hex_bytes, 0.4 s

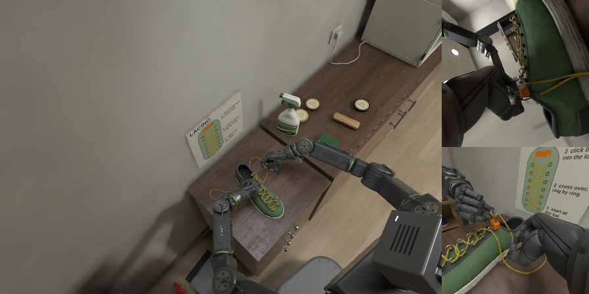R 84 1187 556, -40 77 -49, -89 -21 40, 5, tips 14 27 91, 15 52 92, 5 37 62, -9 34 55, -18 33 50. L 13 1166 506, 17 29 94, -99 6 16, 5, tips 14 -26 91, 15 -52 92, 5 -36 58, -9 -34 51, -19 -34 46. Base. Camera 1295, -9 86 50, 99 10 0

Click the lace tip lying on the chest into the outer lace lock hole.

800800800800800800F2B80080080080080080080080080080080080080080080073B7E5767800800800F018008008008008008008008038218017FC8188077FC7FE800800800
